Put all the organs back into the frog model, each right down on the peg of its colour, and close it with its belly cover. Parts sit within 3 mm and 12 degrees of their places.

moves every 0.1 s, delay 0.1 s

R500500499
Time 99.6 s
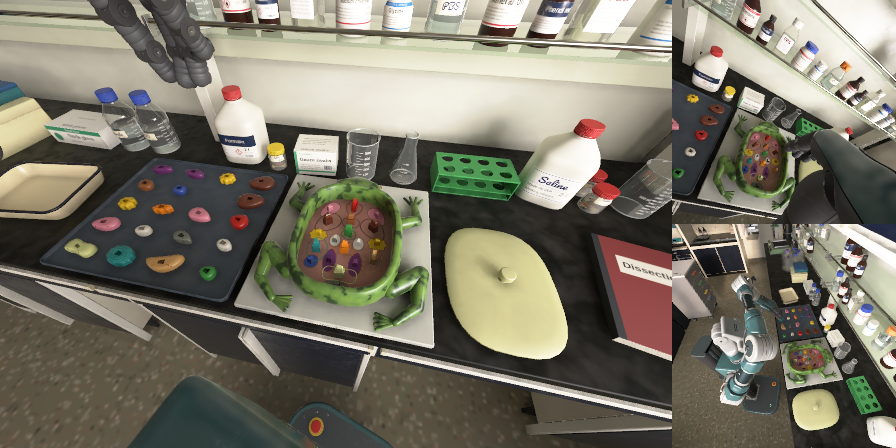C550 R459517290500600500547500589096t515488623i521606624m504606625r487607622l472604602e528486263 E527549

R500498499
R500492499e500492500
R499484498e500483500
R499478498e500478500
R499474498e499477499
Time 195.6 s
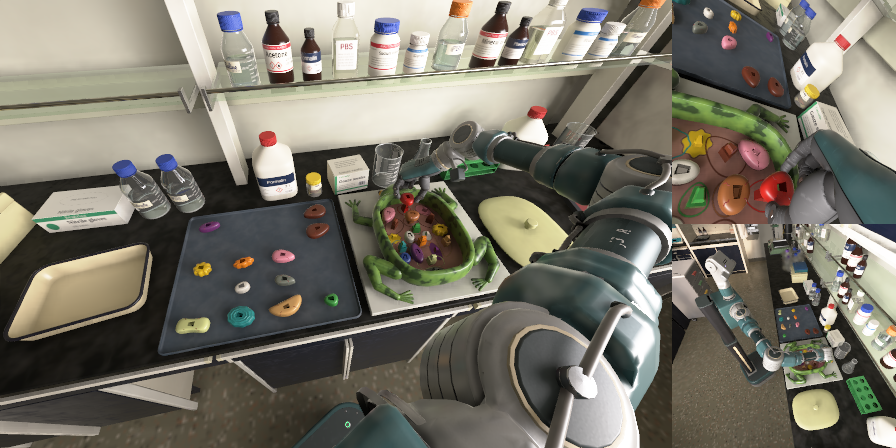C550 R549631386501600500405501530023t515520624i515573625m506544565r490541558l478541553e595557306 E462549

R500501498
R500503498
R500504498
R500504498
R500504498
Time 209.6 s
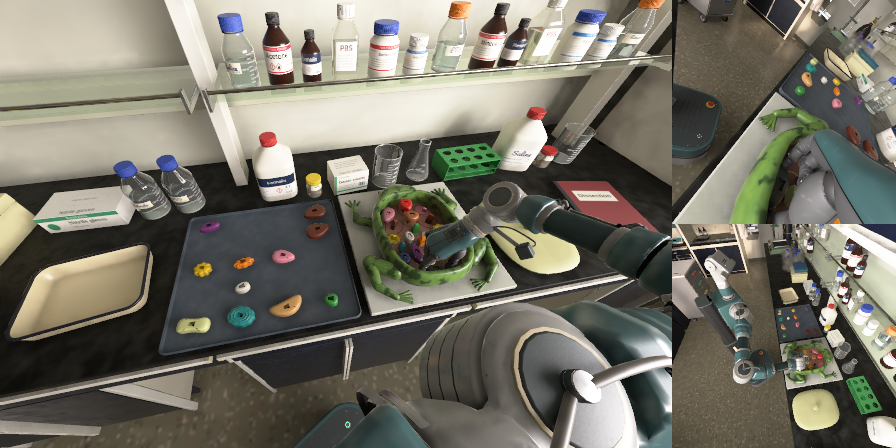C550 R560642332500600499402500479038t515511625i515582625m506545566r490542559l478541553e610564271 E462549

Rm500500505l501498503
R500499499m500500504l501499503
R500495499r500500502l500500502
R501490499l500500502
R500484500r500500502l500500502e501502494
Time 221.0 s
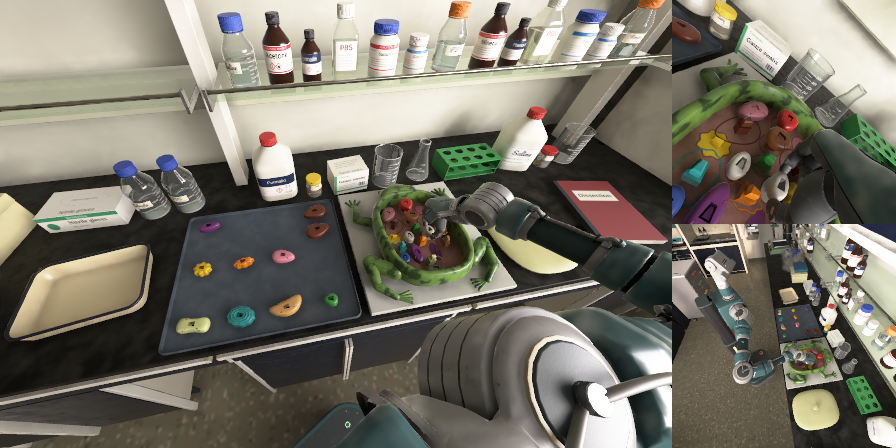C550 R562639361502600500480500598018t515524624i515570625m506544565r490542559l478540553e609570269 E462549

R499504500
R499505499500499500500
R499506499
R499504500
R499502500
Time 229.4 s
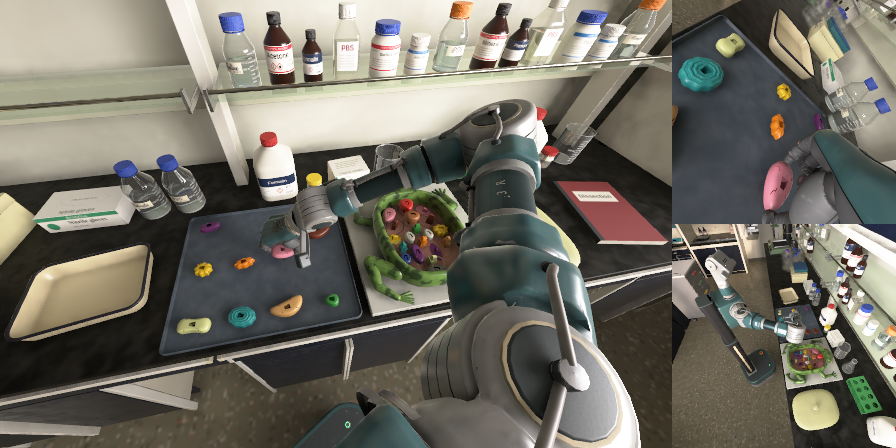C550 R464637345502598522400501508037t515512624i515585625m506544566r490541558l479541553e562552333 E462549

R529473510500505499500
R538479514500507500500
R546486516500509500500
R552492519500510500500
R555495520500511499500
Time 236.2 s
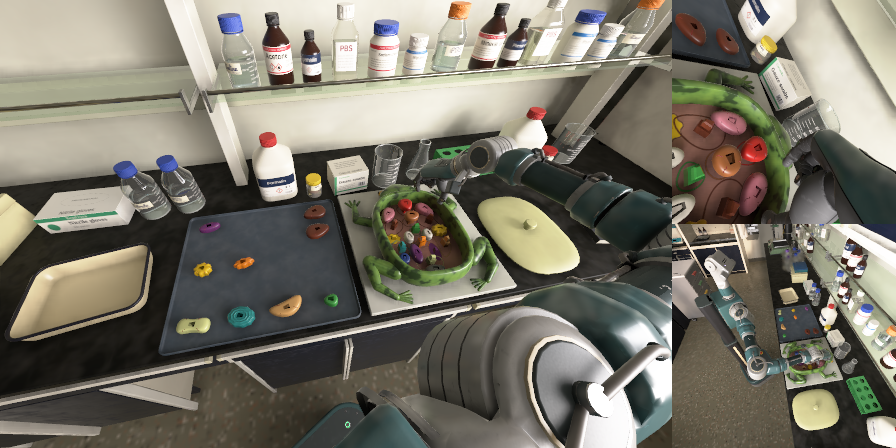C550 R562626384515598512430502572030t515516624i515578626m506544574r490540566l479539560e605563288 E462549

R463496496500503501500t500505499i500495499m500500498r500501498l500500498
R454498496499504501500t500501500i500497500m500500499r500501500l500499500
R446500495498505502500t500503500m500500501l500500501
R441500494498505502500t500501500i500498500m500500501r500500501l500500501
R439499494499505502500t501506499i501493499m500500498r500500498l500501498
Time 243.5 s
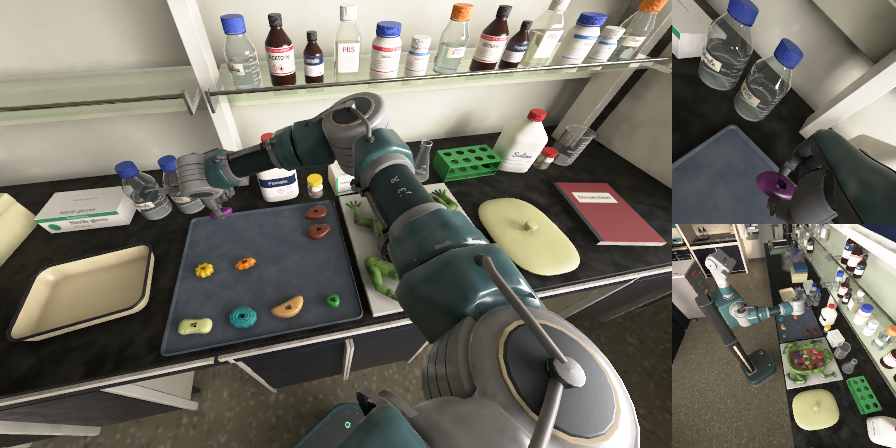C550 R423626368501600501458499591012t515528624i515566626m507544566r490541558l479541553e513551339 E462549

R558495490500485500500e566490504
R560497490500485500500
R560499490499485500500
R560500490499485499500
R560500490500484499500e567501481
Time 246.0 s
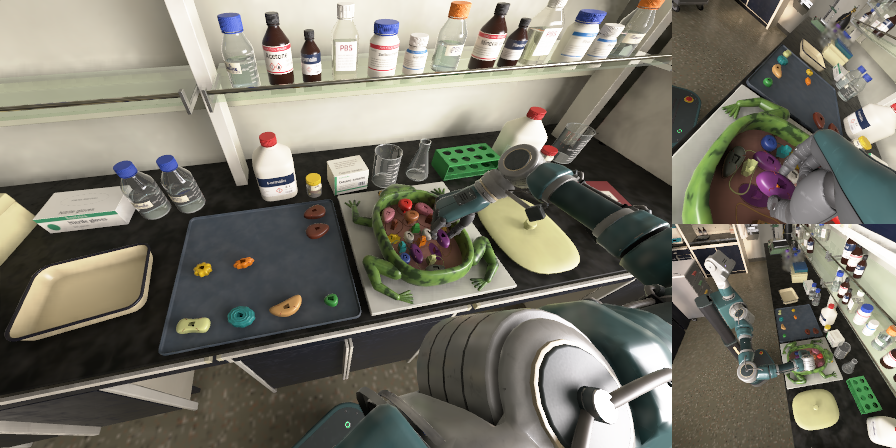C550 R565629348499600501401499490012t515528624i515566626m507544566r490541558l479541553e608570275 E462549

R499519500500500499500
R499514500
R499507499
hold
hold
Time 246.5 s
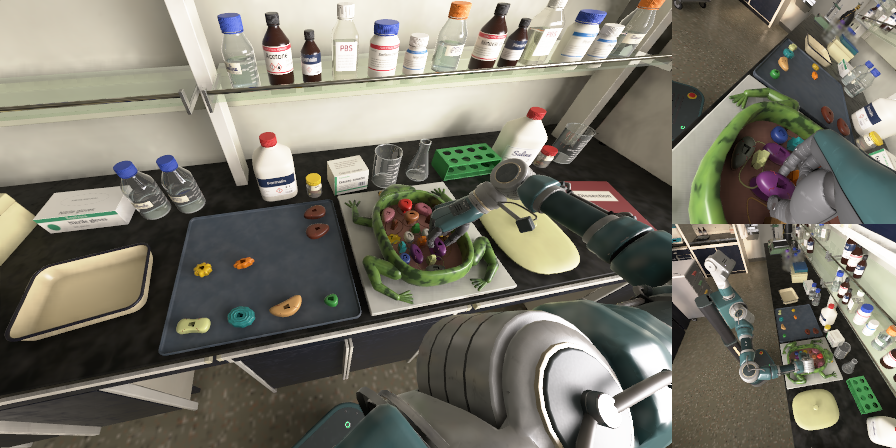C550 R565636347500600500401500490012t515528624i515566626m507544566r490541558l479541553e608571276 E462549

hold
hold
R499499500
R498499500
R498499500
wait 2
R499501500500502500500
R499502500500505500500
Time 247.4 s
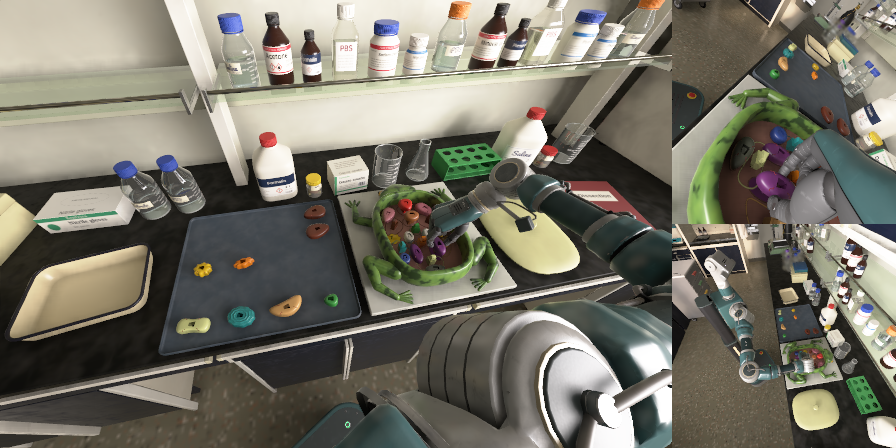C550 R565636348500600500400500490012t515528624i515566626m507544566r490541558l479541553e608571276 E462549

R500502499500505500500
R500502498500504500500
R499503499
R499504499
R499504500
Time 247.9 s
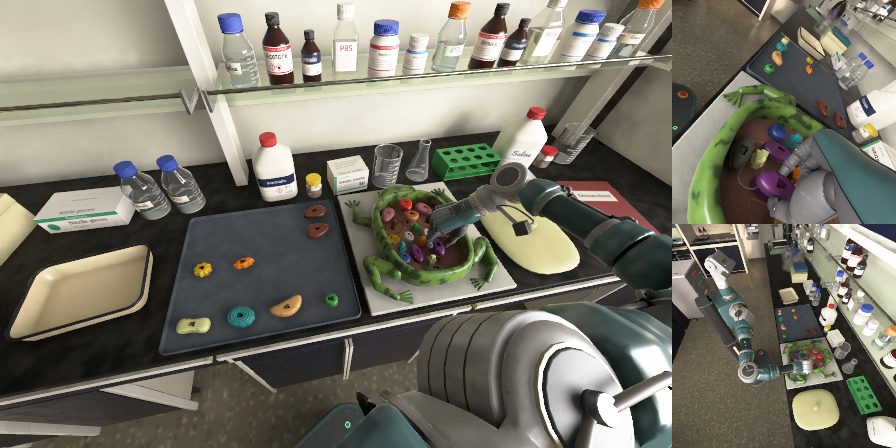C550 R565638348500600500400500497012t515528624i515566626m507544566r490541558l479541553e608571275 E462549

R499505500
R499505499
R499504499
R499504499
R499504500
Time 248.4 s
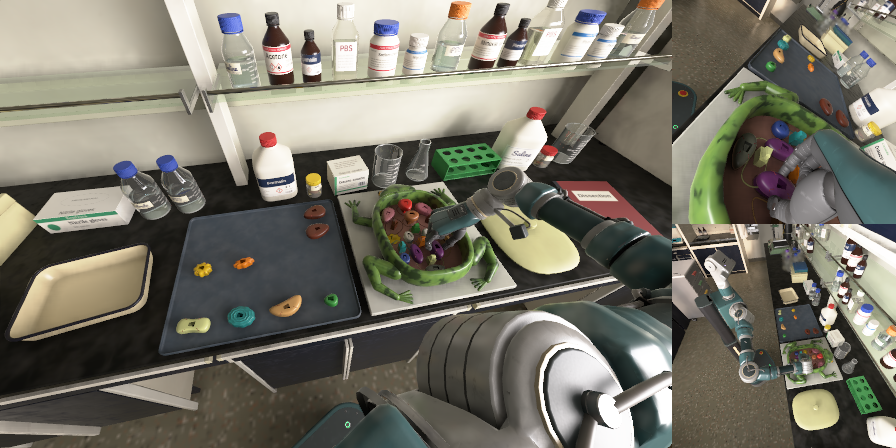C550 R565640348500600500400500497012t515527624i515566626m507544566r490541558l479541553e608572276 E462549

hold
hold
hold
Rt500503499i500497499
Rt499500500i500499500
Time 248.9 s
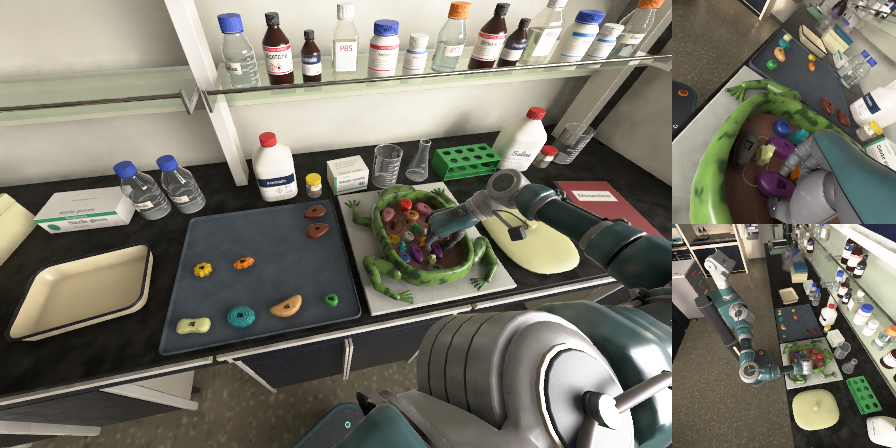C550 R565641348500600500400500497012t515527624i515566626m507544566r490541558l479541553e607572276 E462549

Rt500499500i500501500
Rt500498500i500502500
Rt500498500i500503500
Rt500497500i500503500
Rt500497500i500504500m500500503r500500502l500499502
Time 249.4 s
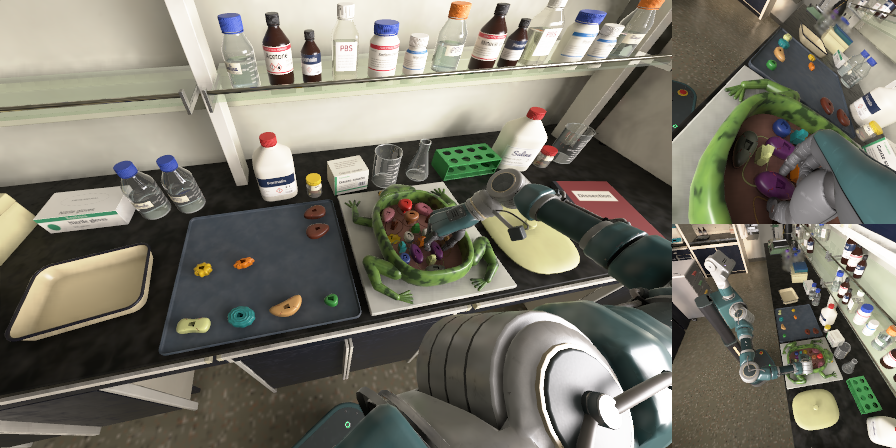C550 R565641348500600500400500497017t515525624i515569626m507544566r490541558l479541553e608572276 E462549

Ri500502500m500500506r500498503l500499504
Rm500500506r500498503
Rm500500505r500498503l500500503
R500498499r500500502l500500502
R500493499m500500502r500500502
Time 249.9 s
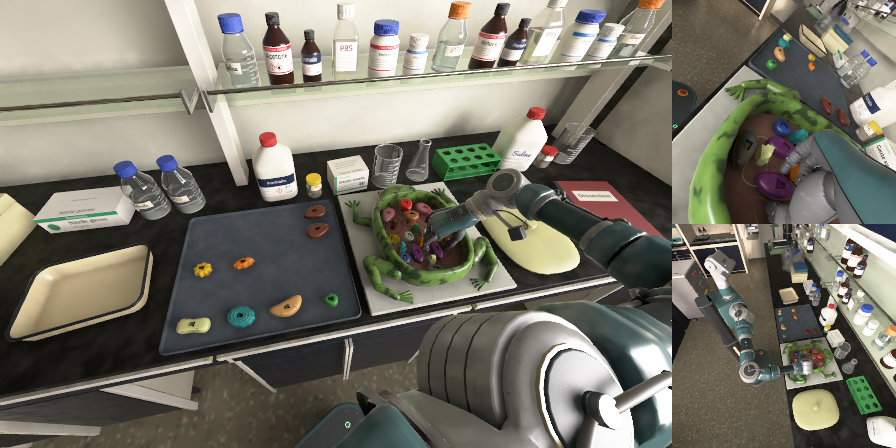C550 R565641348500600500400500497020t515522624i515572626m507543573r491539563l478540557e608572276 E462549

R500487499
R500481498r500500502l500499501
R500476499
R499473499r499501502l501499501
R496476499500501500500t500498500i500501500e500500500
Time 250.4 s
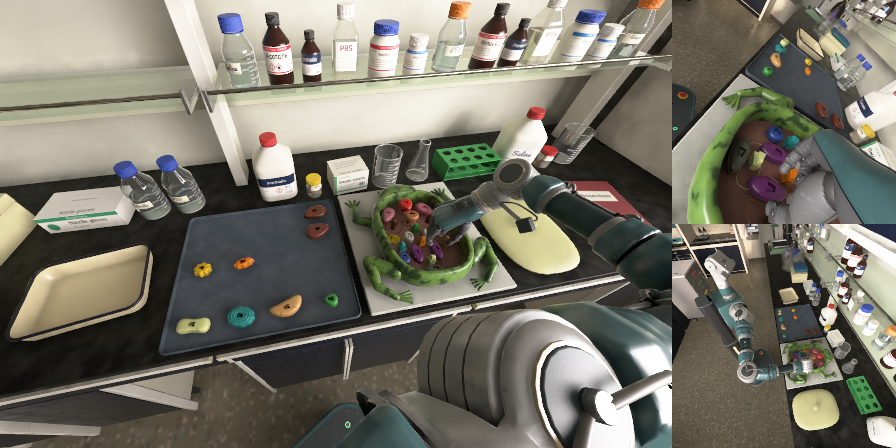C550 R565632348500600501400500497020t515522624i515572626m507543574r491539565l478539559e608570274 E462549

R490484499500502500500r500501501e500502499
R481490498500505500500i500501500
R471494498500508500500
R461497497500511500500
R452498497500514500500
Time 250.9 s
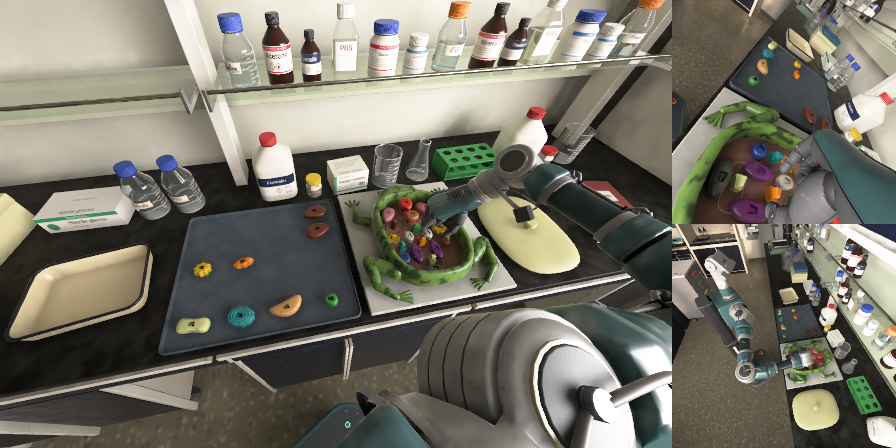C550 R555625347500600501400500507023t515520624i515573626m507543574r490540566l479539559e609569274 E462549

R444499496500516500500e498496511
R438500496500518501500e496494518
R436499496500519501500e494488527
R437499495500519501500e490488534
R438500495500518500500e485489542
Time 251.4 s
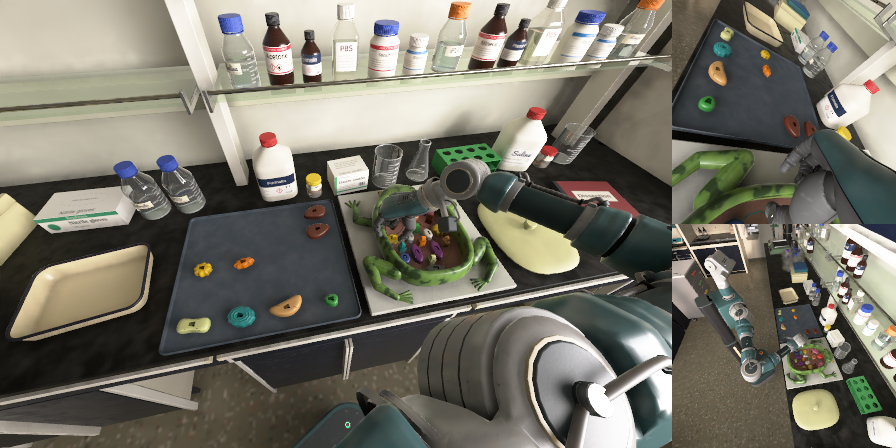C550 R524625346500600500407500538023t515520624i515573626m507543574r490540566l479539559e606564286 E462549

R441499496500517500500
R442499496500517501500
R443499496500517501500
R442500495500518500500
R439502495500519500500
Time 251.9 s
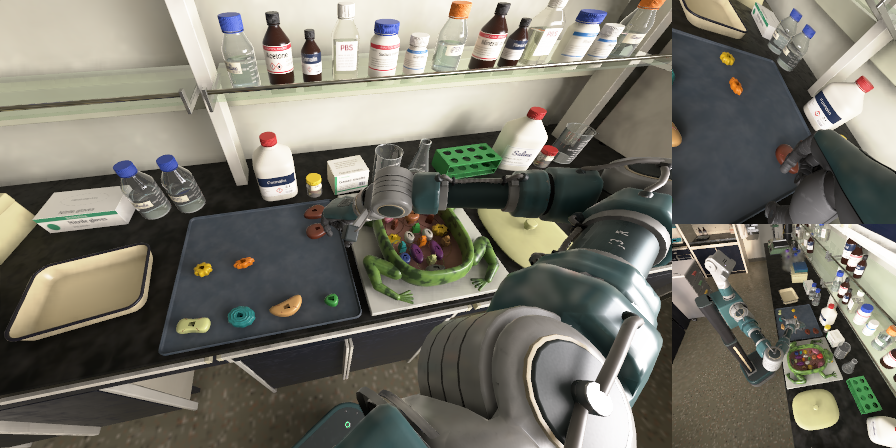C550 R492625344501600500424500565023t515520624i515573626m507543574r490540566l479539559e586554317 E462549

R436503495500519500500
R435506495500520500500
R436509495501520501500
R439512495501518501500
R444514495500516500500
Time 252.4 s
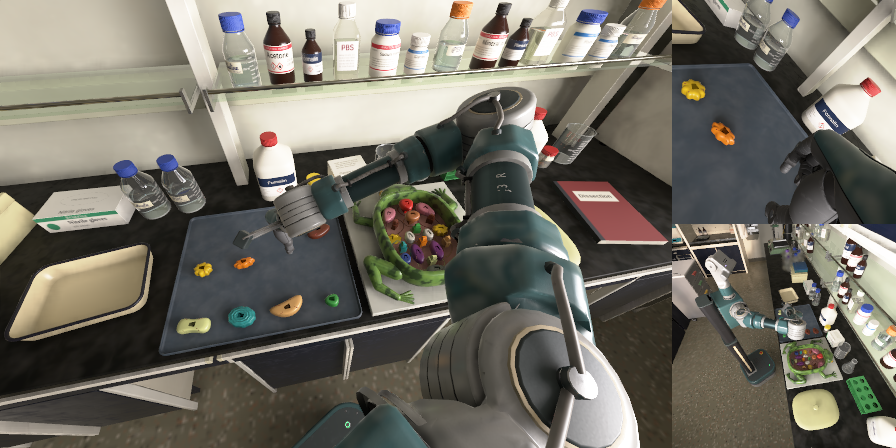C550 R458629342501600501452500588023t515520624i515573626m507543574r490540566l479539559e542551339 E462549

R453516495500514500500
R462516496500512500500
R473514497500508500500
R482510498501505500500
R491507499e486504498
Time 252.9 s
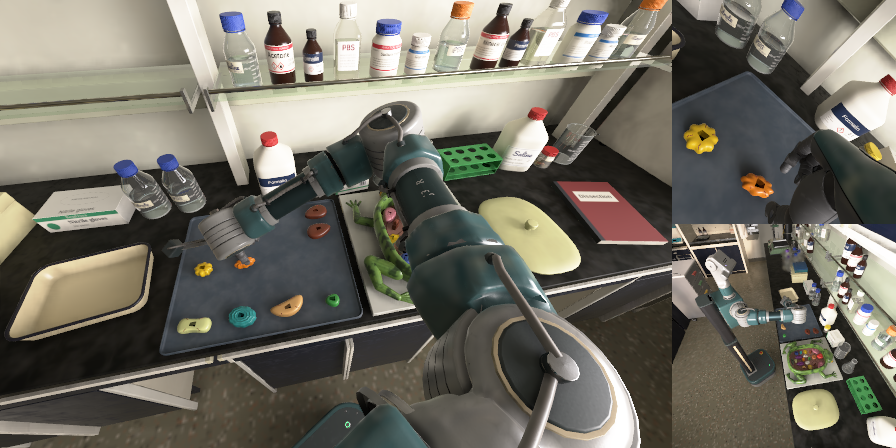C550 R437637340502600500472500596023t515520624i515573626m507543574r490540566l479539559e517558340 E462549

R497505499e494501499
R500502499500500501500
hold
hold
hold
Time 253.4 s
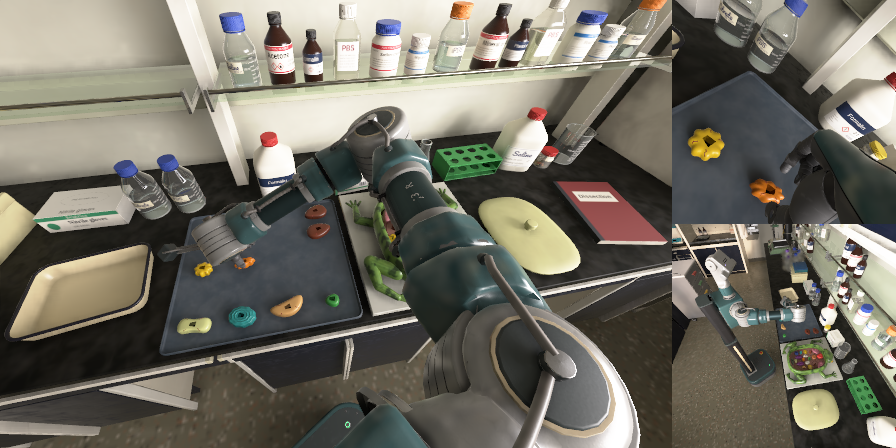C550 R436639341501600501473499596023t515520624i515573626m507543574r490540566l479539559e516558339 E462549

hold
hold
R501500498
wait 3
R500503498
R500508497500501499500
R500511498
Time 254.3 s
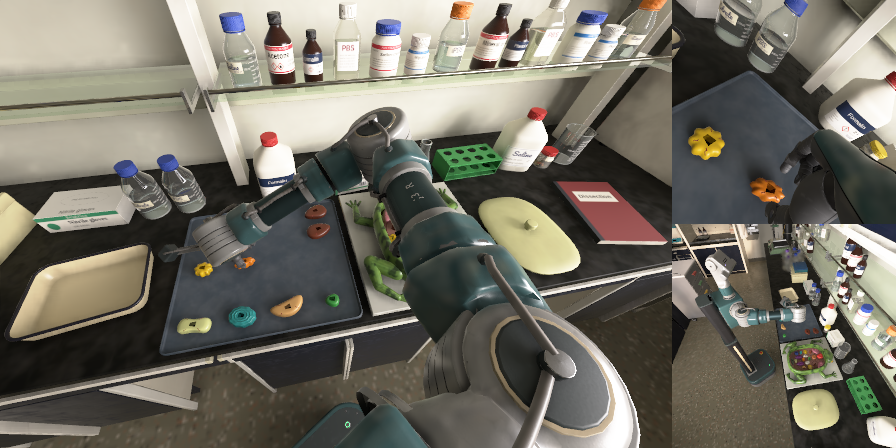C550 R436640340501600501473500596023t515520624i515573626m507543574r490540566l479539559e515560339 E462549

R499511499t501503500i500496500
R500510498t500504499i500495499r500500499
R500507498t501507499i501492499m500500497r500500497l500500498
R500504499t500501500i500498500m499500500r499500500l500500501
Rt500503500i500496500m499500500r500500499l500500499
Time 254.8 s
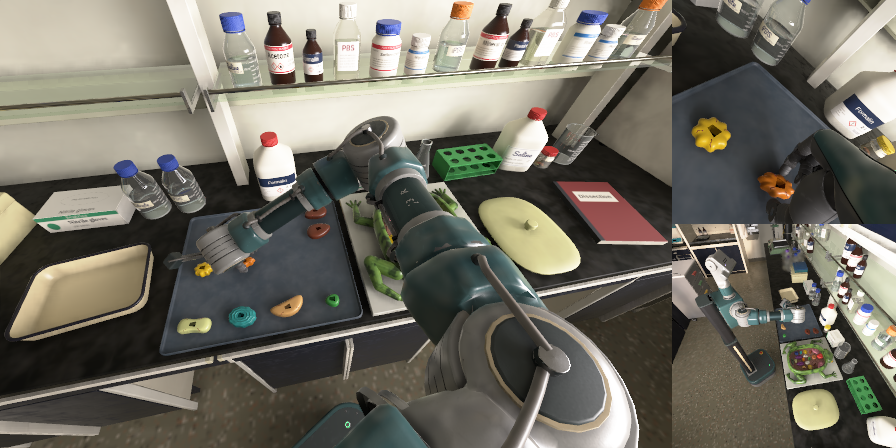C550 R436645340502600501474500597014t515525624i516567625m507543572r490540565l479539558e514563339 E462549

Rt500499500i499503500m500500502r500500501l500500501
Rt500501500i500498500r500500501
Rt500503500i500496500
Ri500496500
Rt500504500i500495500
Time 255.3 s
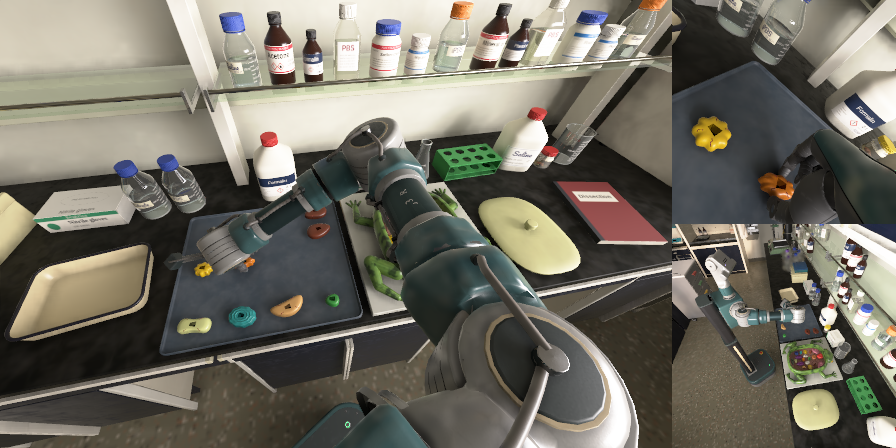C550 R436646340502600501474500597012t515527624i515565626m507543574r490540566l479539559e514563339 E462549

Rt500502500i500497499r500500499
Rt500505499i501494498m500500497r500500497l500500498
Rl501500497
Rt500508498i500493498m500500497r500500497
Ri500493499m500500497r500500497l501501497
Rm500500497r500500497
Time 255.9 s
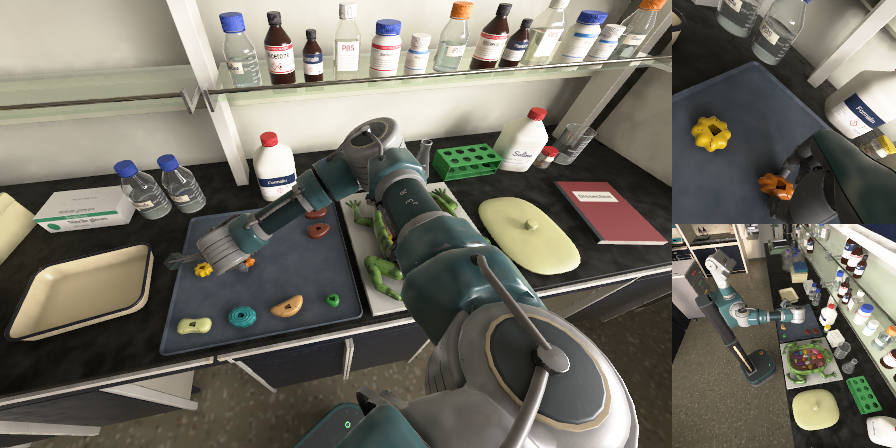C550 R436646340502600501474500597011t515527624i515564625m507543571r490540563l479539557e515563339 E462549

Rm500500497l500500498
R500499499i501493498m500500497r500501498l500501498
R500496499
R500493499
R500487498m500501499r500501499
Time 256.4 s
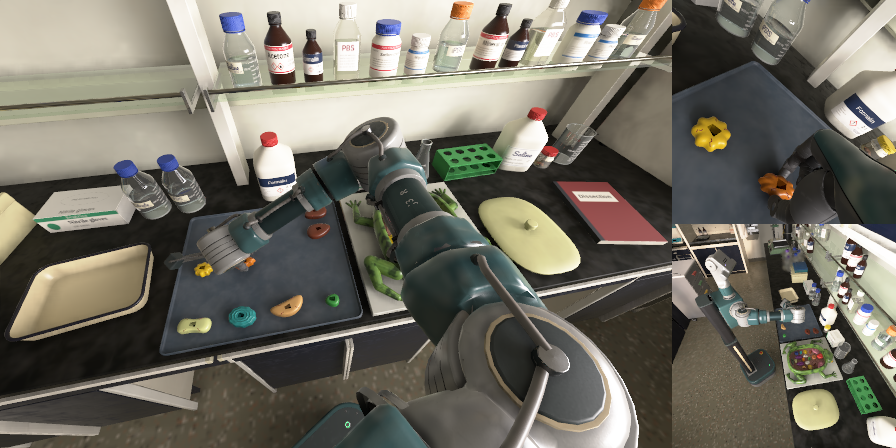C550 R436645340502600501474500597011t515528624i515564626m507544567r490541559l479541553e515562339 E462549

R501482498e502489501
R505476499e508485502
R512473500
R521472502500501500500
R531474503500502500500
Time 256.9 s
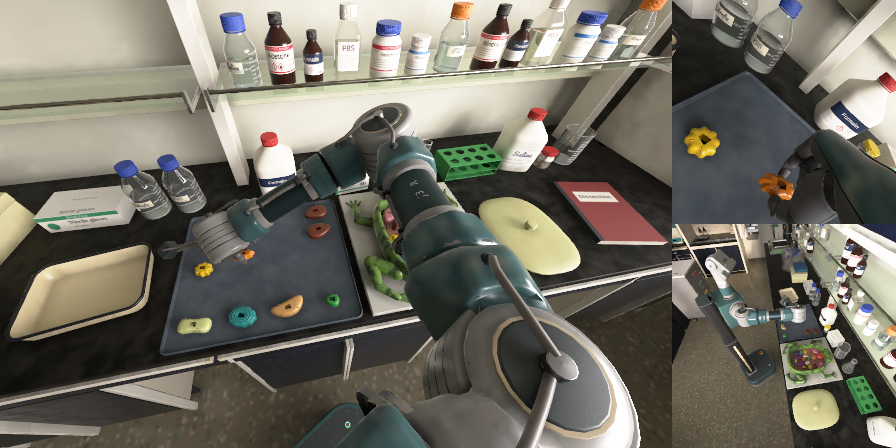C550 R440633340501600501474500597011t515528624i515564625m507544566r490541559l479541553e522555340 E462549

R540480503500502500500e541485500
R548486504500502500500
R554492505500503500500
R558495506500503499500
R559498506500503499500
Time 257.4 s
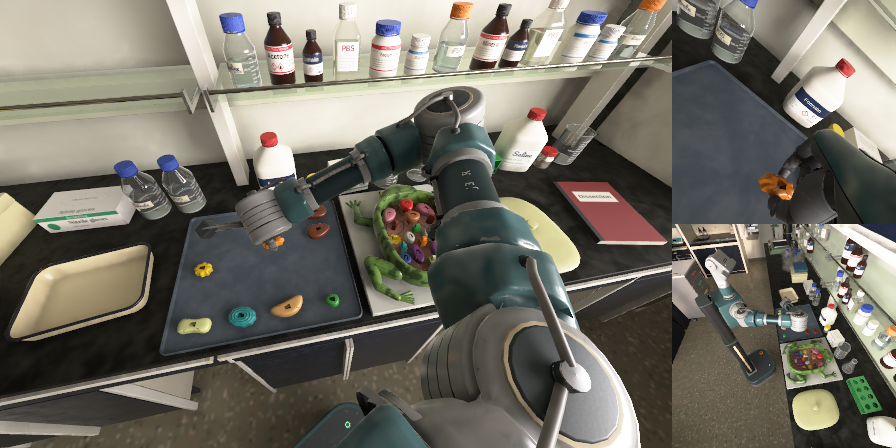C550 R465625343501600501479499598011t515528624i515564625m507544566r490541559l479541553e551551337 E462549

R559500505500503500500e563501475
R559500505500503500500
R559499506500503500500
R559499506500503499500
R559499506500503499500
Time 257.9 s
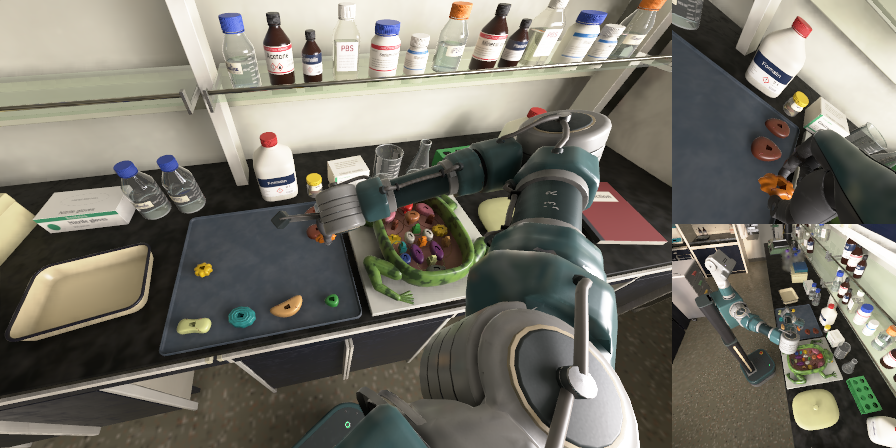C550 R498625347501600500484500599011t515528624i515564625m507544566r490541559l479541553e585554318 E462549

R559500506500503500500
R559500506501503500500e545513437
R560500506501503500500e537514435
R559500506500503500500e528510439
R556500506500503499500e520505447
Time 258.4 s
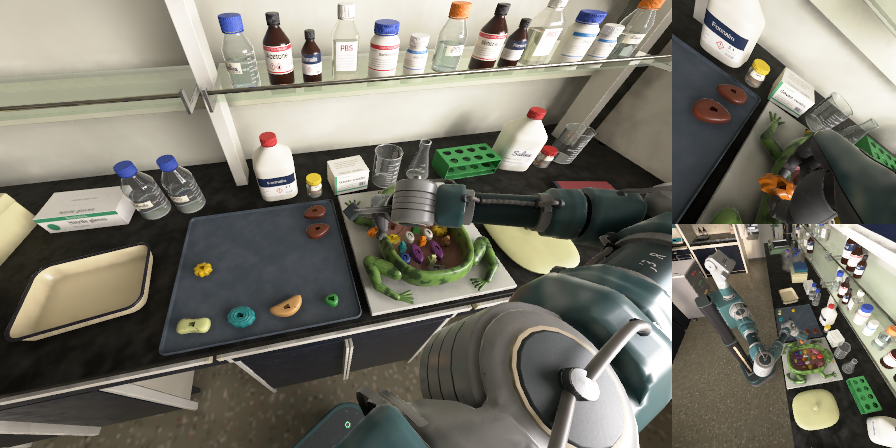C550 R530625351501600500490500599011t515528624i515564625m507544566r490541559l479541553e606560286 E462549

R551501506500503499500e514501456
R542502505501503500500e508501466
R534504504
R524505502
R515506501500501499500
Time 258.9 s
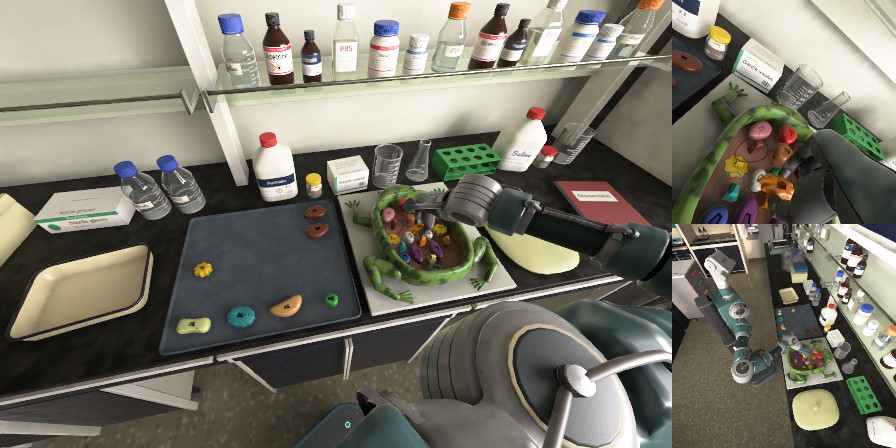C550 R554627354501600501494500600011t515528624i515564625m507544566r490541559l479541553e611561269 E462549

R506507501
R501509500
R499509500
R499506500
hold
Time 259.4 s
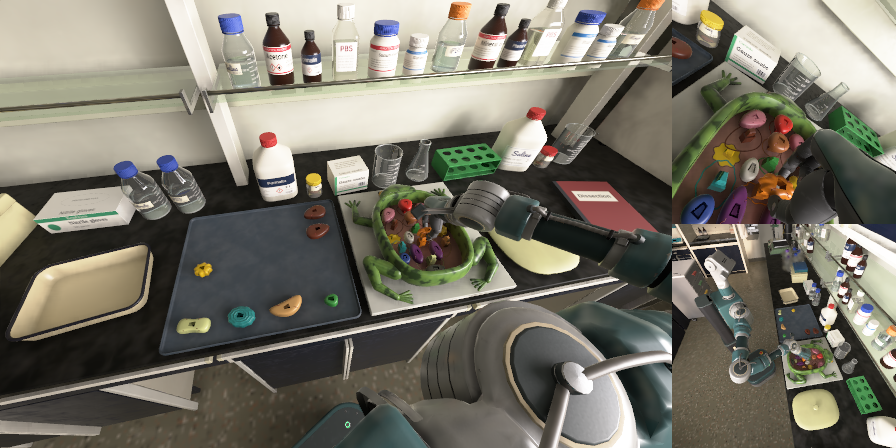C550 R557631355502600501494500600011t515528624i515564625m507544566r490541559l479541553e611561269 E462549

R498500499
R498500499
hold
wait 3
R498500500
hold
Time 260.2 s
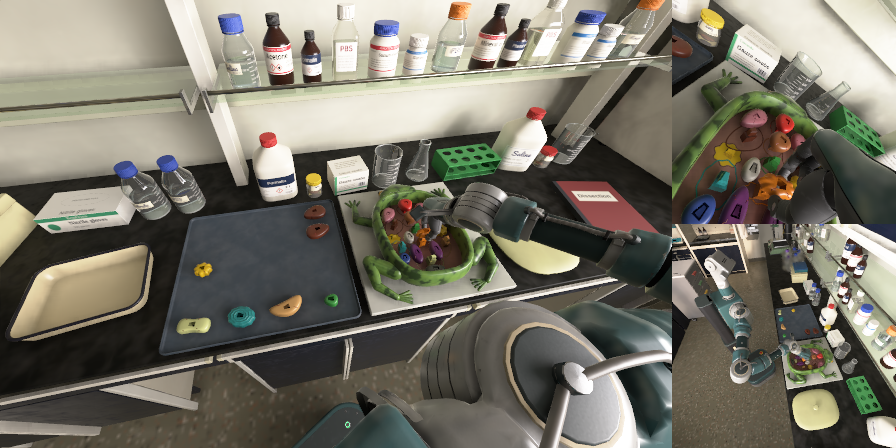C550 R557631355502600501494500600011t515528624i515564625m507544566r490541559l479541553e611561269 E462549

hold
hold
R500501499500501501500
R500504498
R500505499500501500500
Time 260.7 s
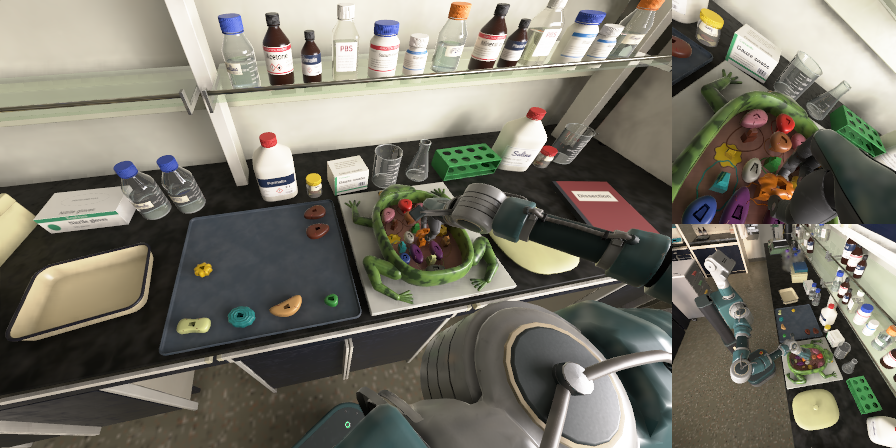C550 R557632354501600500495500600011t515528624i515564625m507544566r490541559l479541553e611561269 E462549

R500505500
R499505499
R499505499
R499504499
R499505500
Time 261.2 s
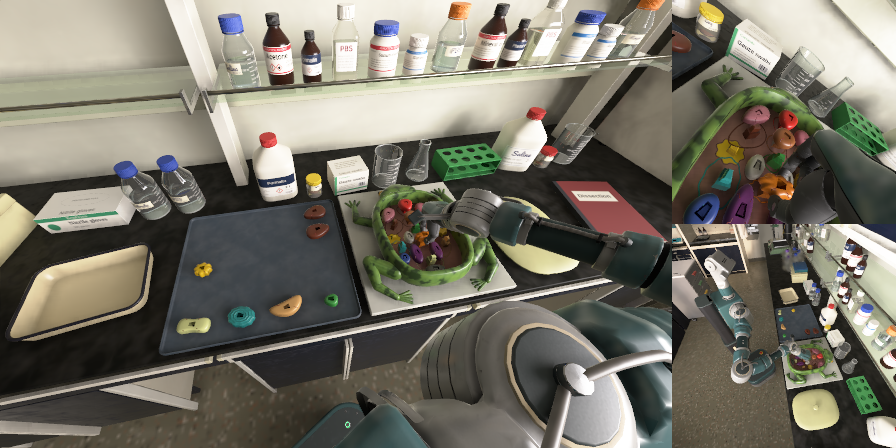C550 R557635354502600500496500600011t515528624i515564625m507544566r490541559l479541553e610561270 E462549

R499505499e499505501
R499504499
hold
hold
hold
Rt500503499i500496499
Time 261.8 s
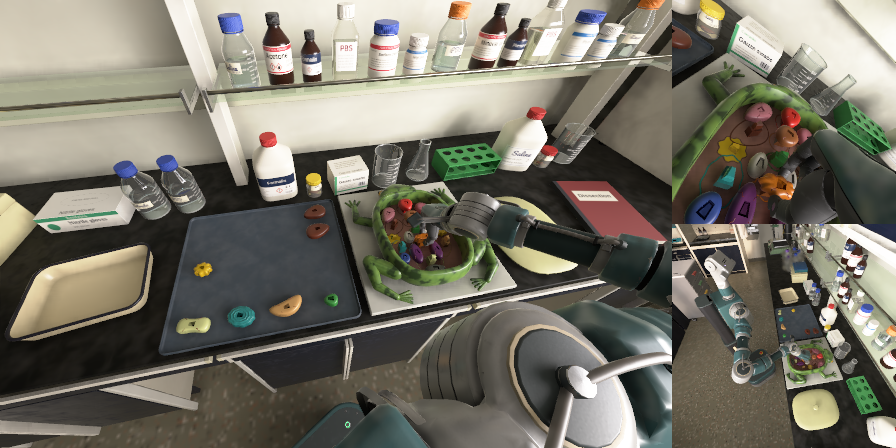C550 R557637354502600500496500600012t515527624i515564625m507544566r490541559l479541553e610563270 E462549

Rt501500500i500499500
Rt500499500i500501500
Rt500499500i500502500
Rt500498500i500503500
Rt500497500i500503500
Rt500497500i500505500m500500502r500500502l500499501
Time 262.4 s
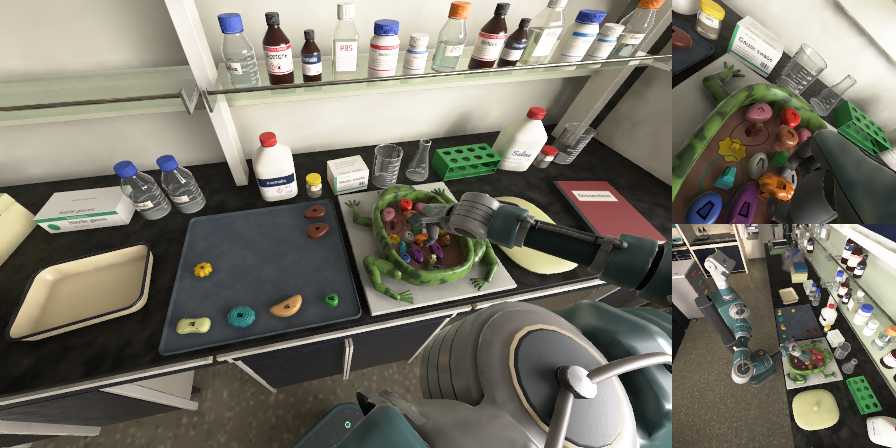C550 R557637354502600500496500600016t515525624i515567626m507544566r490541559l479541553e610562270 E462549

Rm500501503r500500503l500498503
Rm500500506r500500504
Rr499500503l501499503
R499497499m499499504l500500502
R499493498m499499503r500500502
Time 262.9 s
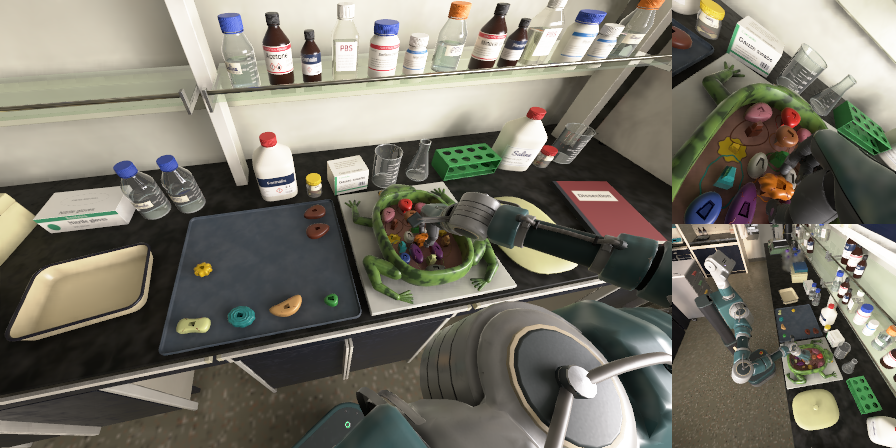C550 R557636354502600500496500600020t515523624i515571626m507544572r490541563l479539557e610562270 E462549

R499487498r500500502l500500502
R500481499
R500478499
R499479499r500499501
R496485499t500494500i500505499
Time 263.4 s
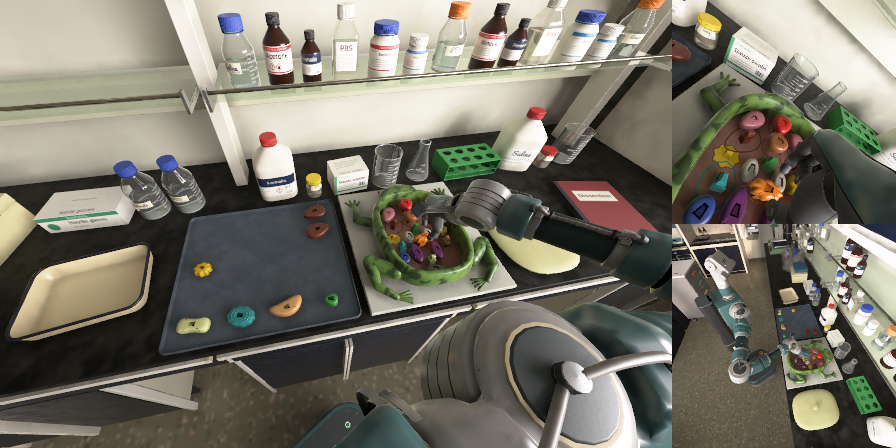C550 R557627354501600501496500600020t515523624i515571626m506543574r490541565l478539559e611560268 E462549

R490493499500499500500t500492500i500508499
R480498498500498500500i500507500e498503511
R470500496500497500500e496505518
R460500495500496499500e495502527
R450500493500495500500e490499538
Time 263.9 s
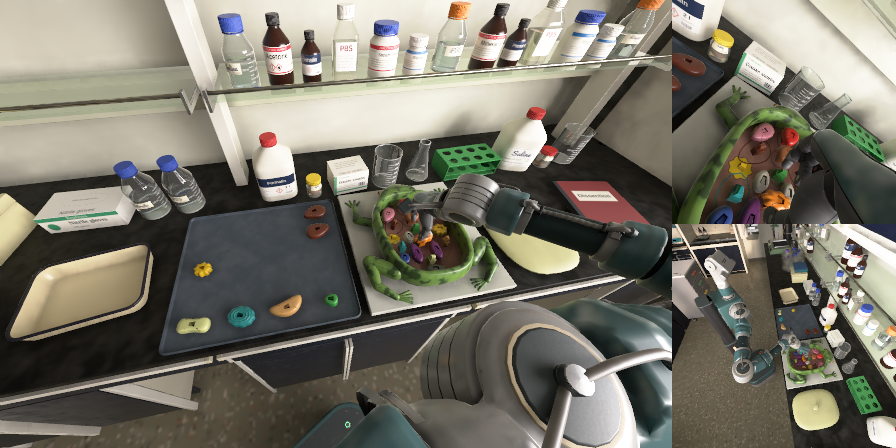C550 R544625353502600501492499600031t515515624i515579625m506543574r490540566l478539559e609561276 E462549

R442500492499494500500e485497548
R437500492499493500500e478495556
R435500492500493500500
R434500491500493500500
R434500490500493500500
